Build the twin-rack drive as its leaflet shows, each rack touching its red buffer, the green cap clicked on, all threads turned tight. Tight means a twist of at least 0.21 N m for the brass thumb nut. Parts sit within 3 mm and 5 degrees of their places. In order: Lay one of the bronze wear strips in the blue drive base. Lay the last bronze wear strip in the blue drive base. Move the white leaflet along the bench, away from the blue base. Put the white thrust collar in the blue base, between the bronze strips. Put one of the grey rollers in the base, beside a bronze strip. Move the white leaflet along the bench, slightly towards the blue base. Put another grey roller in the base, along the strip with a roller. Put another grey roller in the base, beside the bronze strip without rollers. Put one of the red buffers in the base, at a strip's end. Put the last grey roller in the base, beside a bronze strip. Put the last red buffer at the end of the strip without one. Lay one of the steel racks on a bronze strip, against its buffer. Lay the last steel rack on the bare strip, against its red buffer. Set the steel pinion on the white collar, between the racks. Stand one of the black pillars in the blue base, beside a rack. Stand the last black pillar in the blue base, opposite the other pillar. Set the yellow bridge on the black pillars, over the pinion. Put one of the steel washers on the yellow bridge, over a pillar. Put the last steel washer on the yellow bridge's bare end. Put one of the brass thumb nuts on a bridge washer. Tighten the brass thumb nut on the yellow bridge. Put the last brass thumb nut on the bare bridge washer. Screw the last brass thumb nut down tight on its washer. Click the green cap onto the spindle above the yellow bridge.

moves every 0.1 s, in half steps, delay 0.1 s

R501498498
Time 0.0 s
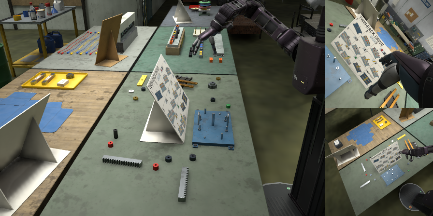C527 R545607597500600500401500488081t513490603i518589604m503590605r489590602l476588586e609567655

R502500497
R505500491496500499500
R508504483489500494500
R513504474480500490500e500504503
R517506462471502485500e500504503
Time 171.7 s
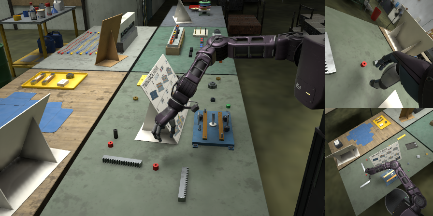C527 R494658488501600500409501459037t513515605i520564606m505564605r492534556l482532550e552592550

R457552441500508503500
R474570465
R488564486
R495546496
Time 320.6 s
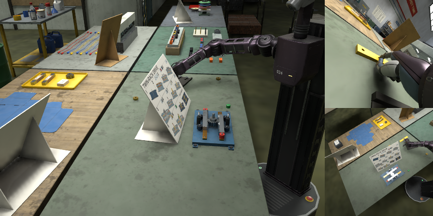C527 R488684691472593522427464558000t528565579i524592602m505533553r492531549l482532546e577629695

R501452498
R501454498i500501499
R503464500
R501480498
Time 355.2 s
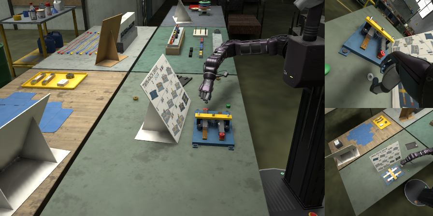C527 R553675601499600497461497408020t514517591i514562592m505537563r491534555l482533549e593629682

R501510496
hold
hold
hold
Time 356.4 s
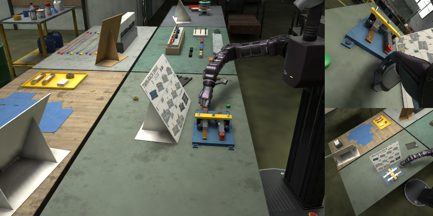C527 R553685600498600496461496408011t514522591i515554592m505537563r491534555l482533549e594635681

R503502500t500502500i500494500
Rt500503500
Rt500501499i500498498m500500499
Rt501504498i501496497m500500498r500500498l501500499
R501500498m500500497l501500498
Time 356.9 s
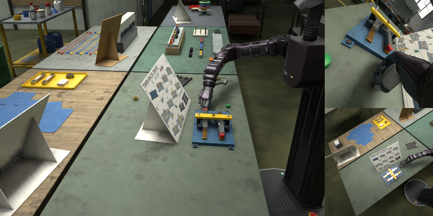C527 R553685600498600496461496408009t514523590i515552592m505537562r491534555l482533549e594635681

R501498498i501494498m500500497r500500497
R501494498t500503499m500500497l500500498
R501490498t499504498i501492497m500500497r500500498l500500498
R501488498
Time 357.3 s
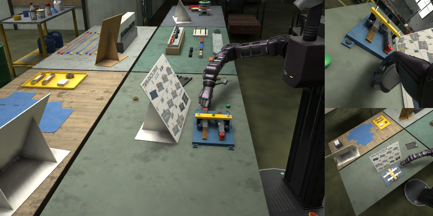C527 R553684601498600497461496408008t515523591i515552592m506537558r492533552l482533547e594634681

Rt499505497m500500497r500500498l501501498
R501494498
Rm500500498r500500498l500501498
hold
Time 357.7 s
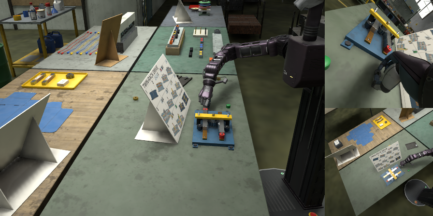C527 R553683601498600497461496408008t514524591i515552593m506537555r492533550l482534544e594634681

Ri502492496m500501498r500501498
hold
R504492498
R504478498
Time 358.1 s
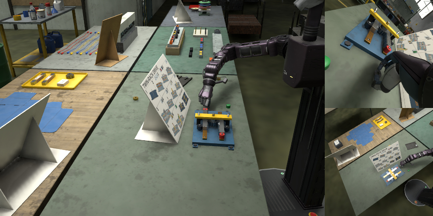C527 R553683600498600497461496408008t514524591i516552593m506538553r492534548l482535544e594634681

R501452496e495472503
R499422492e490456500
R494404475500502497500e482452484
R486398453498508496500e474448462
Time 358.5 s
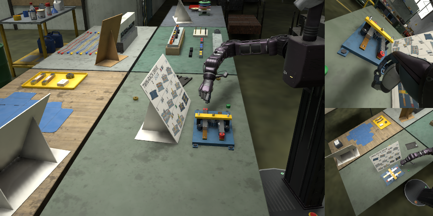C527 R552669599498600496460496408008t514524591i516552593m506538553r492534548l482535544e592627681

R475414425498512496500
R465440399499516494500
R459468381498518493500
R456486371495520493500
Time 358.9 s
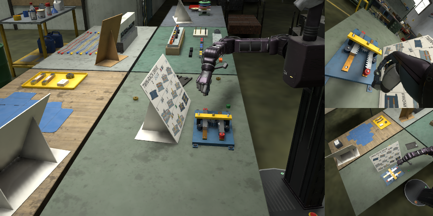C527 R546657581503600495451497413008t514524591i516552593m506538553r492534548l482535544e585620663

R457496374495520496500
R461500385495518496500
R469506404497516498500
R478516431498512499500
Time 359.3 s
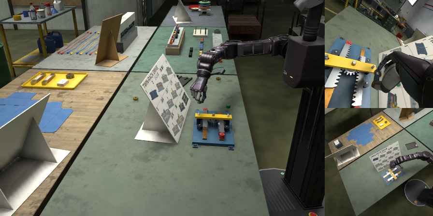C527 R538656558506599492441497419008t514524591i516552593m506538553r492534548l482535544e584619637

R487526462
R494532485499502502500
R498528496
hold
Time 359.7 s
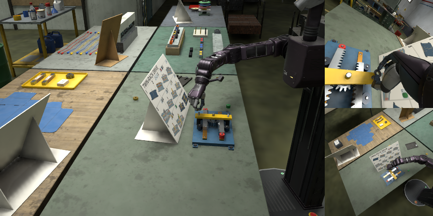C527 R536661553506599491439497421008t514524591i516552593m506538553r492534548l482535544e585621630

hold
R503500500
hold
hold
R501500498497500500500t501504498r500501499l500501499
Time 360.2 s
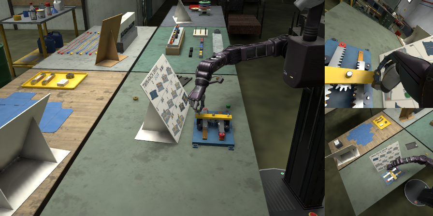C527 R536662553506599491439497421008t514524591i516552593m506538553r492534548l482535544e586622630

R500502500
R502504501494500501500
R500504503e500502513
R502504501e499496507
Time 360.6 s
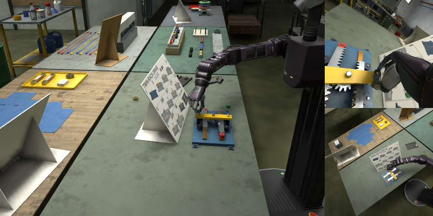C527 R536663553506599488439494421009t515524591i516552593m506538553r492535547l482536543e585623632

R500504500e502500501
R501506498e503504502
R503508500
R503508500
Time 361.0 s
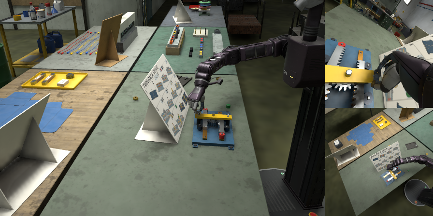C527 R535664553506599488439494421009t515524591i516552593m506538553r492535547l482536543e585624632

R503506500
hold
hold
hold
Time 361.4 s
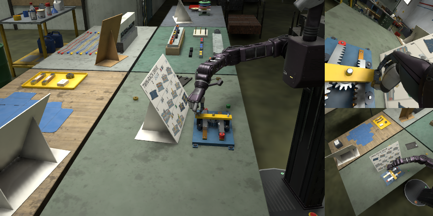C527 R536665553506599488439494421009t515524591i516552593m506538553r492535547l482536543e585624632

R503504500
R503508500t499503498i500494496r500501500
R503510500t500501500i500498499
R503510500t500499500i500501500r500499500
Rt500497500i501503500r500499500
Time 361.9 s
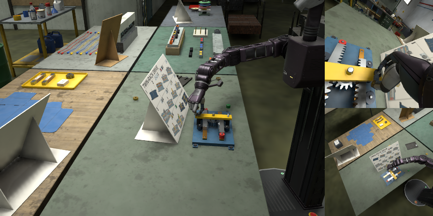C527 R536667553506599488439494421009t515523591i515552592m506538553r492536547l482536543e585625632

Rt499494500i500506500
Rt499491500i499512499m500499504r500500503l500498502
Rt498490500i498509499m500500505r500499503l501497503
Rt498492500m500500505r500499506l500499503
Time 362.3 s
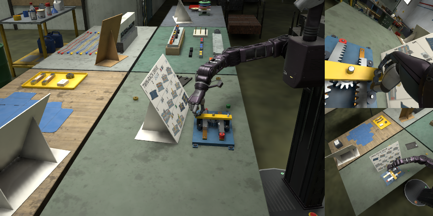C527 R536668554506599488439494421020t515516591i515561592m506537555r492535549l482534544e585625632

Rt499499500i499500500m500500505l500500502
Rt500504500m500499504l500500501
Rm500499503r500500502l500500501
Rl500500501
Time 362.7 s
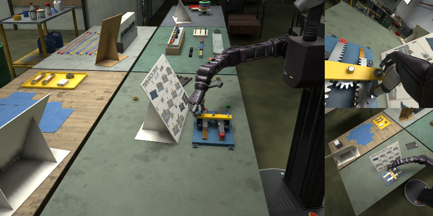C527 R536668554506599488439494421023t513514591i514563592m506537561r492534554l482533546e585625632

Rl500500501
Rl500500501
R501492498t500501499l501499503
R501478498
R502460504t500501500i500499500
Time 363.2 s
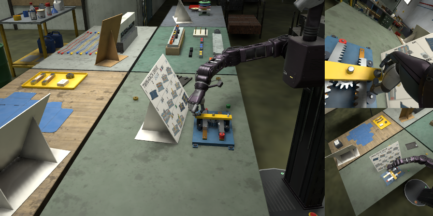C527 R536666554506599488439494421020t513516590i514562592m506536562r492534555l482532550e585625632

R503444515500502500500
R503446538502502501500
R502462568502504501500
R500484600502506501500e495492603
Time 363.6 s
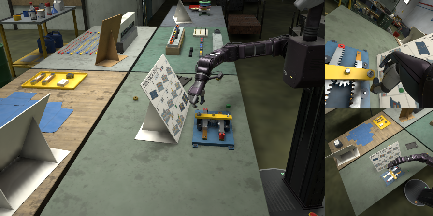C527 R536657560505599489438494422019t513517591i514562592m506536562r492534555l482532550e584620640

R499494624502506501500e501492621
R502500636503506502500
R502500639503506502500
R502500639503508500500
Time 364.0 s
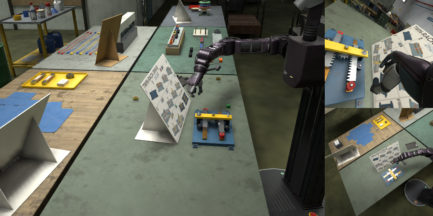C527 R535656583503599489435494425019t513517591i514562592m506536562r492534555l482532550e584619658

R502500639503508500500
R502500639504506501500
R502500639504506501500e550496598
R502500639504508501500
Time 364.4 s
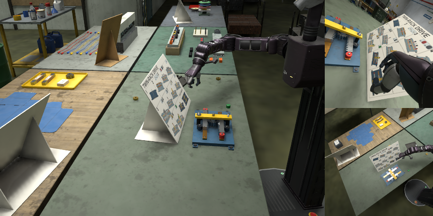C527 R535656614501600491431494428019t513517591i514562592m506536562r492534555l482532550e594620685

R501500638504508501500
R502500636504506501500
R501498638503506500500
R501498638503508500500
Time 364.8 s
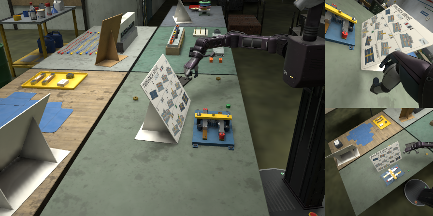C527 R535656642500600493427495432019t513517591i514562592m506536562r492534555l482532550e605620700

R501498638504508501500
R502498636503508502500e548492543
R502500636503506502500e546494536
R501498638503508502500e535496527
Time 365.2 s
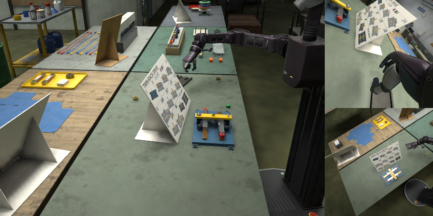C527 R535656670498600495424495435019t513517591i514562592m506536562r492534555l482532550e615620709

R501500638504508501500e528498519
R501508631504508501500e520498513
R502522614504506501500
R501544590
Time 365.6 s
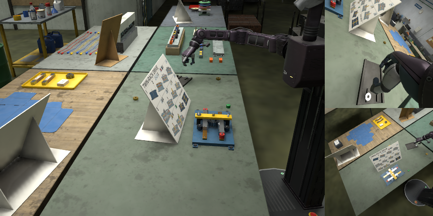C527 R535657693497600497421496439019t513517591i514562592m506536562r492534555l482532550e618619711

R501568557503502500500
R501574528
R501560508502502501500
R502534501
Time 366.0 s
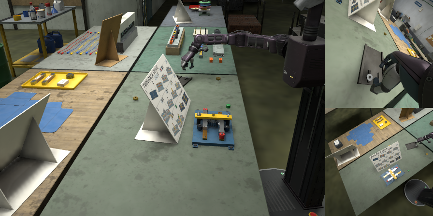C527 R535671704497600498420496440019t513517591i514562592m506536562r492534555l482532550e618624711

hold
R501502498
hold
hold
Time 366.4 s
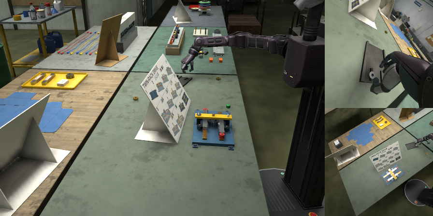C527 R535673704497600498420496440019t513517591i514562592m506536562r492534555l482532550e618625711

R498508496
R497520495
R494530495501500498500
R495532496t501505500i501495500
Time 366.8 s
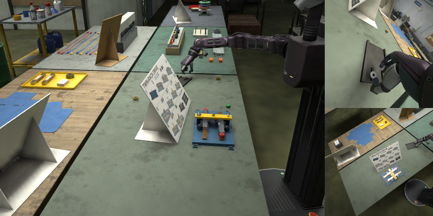C527 R534677704497600498420497440019t513517591i514562592m506536562r492534555l482532550e617627710

R498530496
R500526497i501495500
R501514496i500495500
R502504497t500501500i500495500
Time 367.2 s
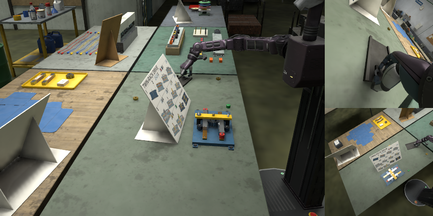C527 R533682703497600498420497440011t514522591i515555592m506536562r492534555l482532550e616629708

Rt500502500i500495500
Rt501503500i501495500
Rt500500499i500499500
Rt500502498i500497498m500500499r500500499l500501499
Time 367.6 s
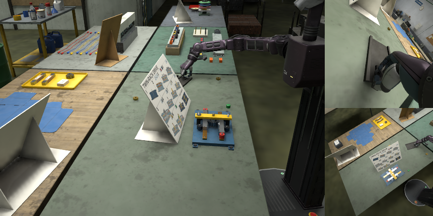C527 R533682703497600498420497440009t514523591i515552592m506536562r492534555l482532550e616629708

R501500498t500503499m500500498r500500498l500500498
R501496498t501504499i501496498m500500497r500500497
R501492498t500504499i501494498m500500497l500500498
R501490498t500505498i501493498m500500497r500500498l501500498
R501488498t500506497i501493497m500500497r500500498
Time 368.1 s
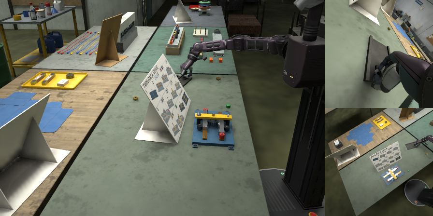C527 R533681704498600498420497440008t515524591i515552592m506536558r492534552l482533548e616629708

R501490498r500500498l500500498
Rm500500497r500500498l500500498
hold
Rr499501498l500501498
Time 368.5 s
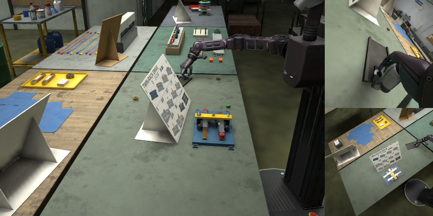C527 R533680704498600498420497440008t515524591i515552592m506536555r492533550l482533545e616628709

Rm500501499
hold
R502490497
R502478497m500501499r500501499l500501499
R502452494
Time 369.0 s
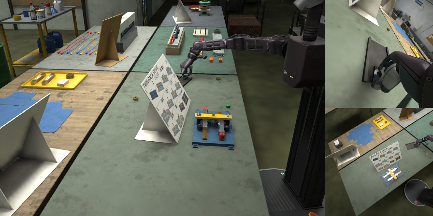C527 R533678704498600498420497440009t515524591i515552592m506538553r491535548l482534543e616627709

R504424488500498500500
R508408471500496500500e509464512
R515408446498492499500e513460513
R520428416498488499500
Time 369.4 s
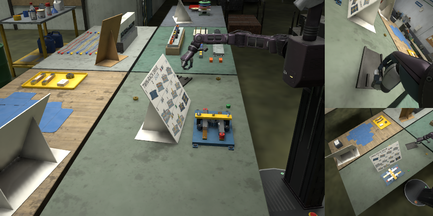C527 R534663698498600498422497438009t515524591i515552592m506538553r492535547l482535543e618621711

R527452391498484499500
R529476375497482498500
R530490368497480498500
R531498367497480498500
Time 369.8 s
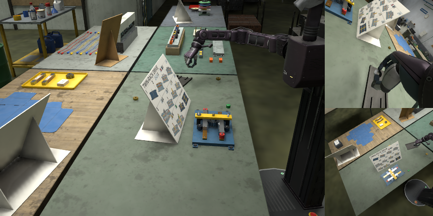C527 R540656675499600497429497429009t515524591i515552592m506538553r492535547l482535543e618619712

R531500364497480498500
R532500365497480498500e467500477
R532500365497480498500e464500472
R531498367497482498500e457502464
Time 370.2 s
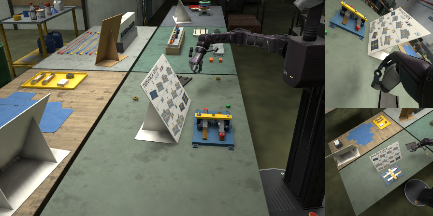C527 R546656649501600496439497421009t515524591i515552592m506538553r492535547l482535543e612620707

R531500367497480498500e451504456
R531500367498480499500e447506448
R531498367498480499500e446504442
R532498365497480498500e444498433
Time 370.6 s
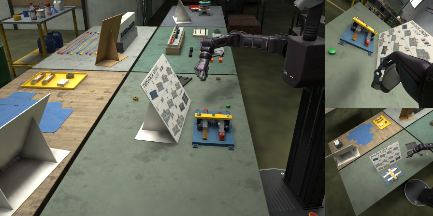C527 R552656623503600495451497413009t515524591i515552592m506538553r492535547l482535543e602620697

R531500367497480498500e446500427
R531498367498482499500
R532498365498482499500
R532498365498480499500
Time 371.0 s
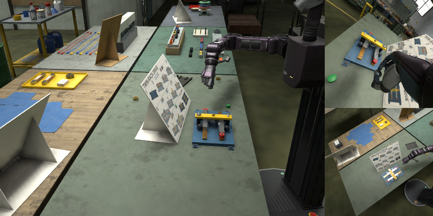C527 R558656596505600495462497407009t515524591i515552592m506538553r492535547l482535543e591620680

R533500368498480499500
R533500368498480499500
R533500368498482499500e477498390
R532498372497482498500e484496385
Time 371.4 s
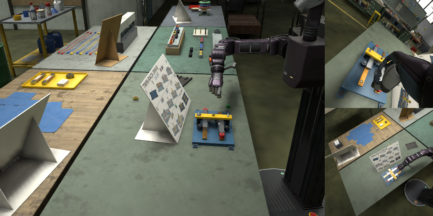C527 R564656570508600495475497403009t515524591i515552592m506538553r492535547l482535543e584621658

R527498381498484499500e493496390
R523504403498486499500
R519514431500490500500t499506497r500501499
R511524460
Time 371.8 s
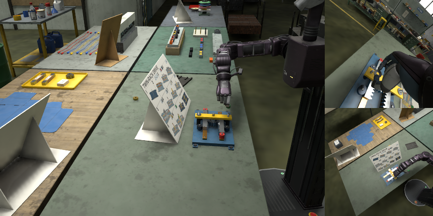C527 R569658551510599496485497401009t515524591i515552592m506538553r492535547l482535543e584621640

R505530484499498502500
R502524497
R502512501
hold
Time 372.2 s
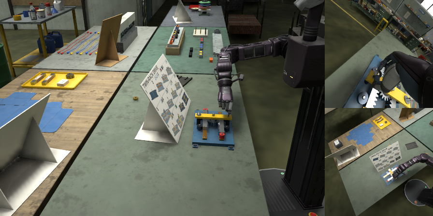C527 R569662549510599495486497401009t514524591i515552592m506538553r492536547l482535543e584624638

hold
R501500498500500497500
R500502500501500493500
R500502500501500486500
R501502498502500481500
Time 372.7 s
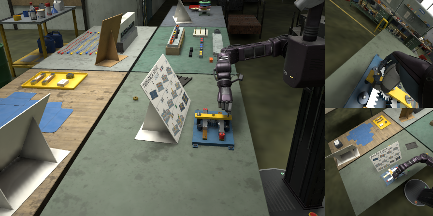C527 R569662549512599495486497401009t514524591i515552592m506538553r492536547l482535543e585625637

R500502497504500482500
R500504500503500487500
R501502498
R503504500
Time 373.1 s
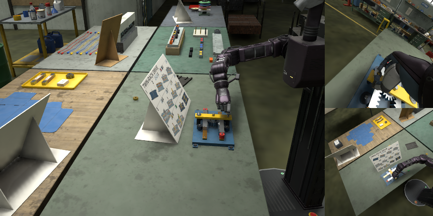C527 R569663549524597497486500401009t514524591i515552592m506538553r492536547l482535543e585626634

R503506500
R503510500
R501508498
R501506498
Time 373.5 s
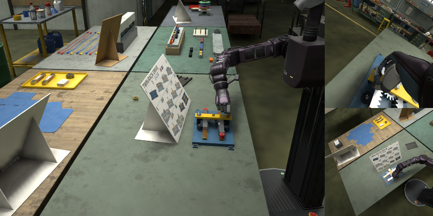C527 R569665549524597497486500401009t514524591i515552592m506538553r492536547l482535543e585627634

hold
hold
hold
R503504500
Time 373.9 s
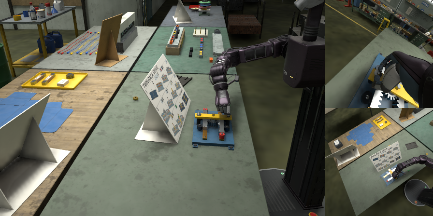C527 R569665549524597497486500401009t514524591i515552592m506538553r492536547l482535543e585628634

R503508500t500504498i501494497
R501512498t500501499i500498499
R501512498t500499500i500501500
Rt500496500i500503500
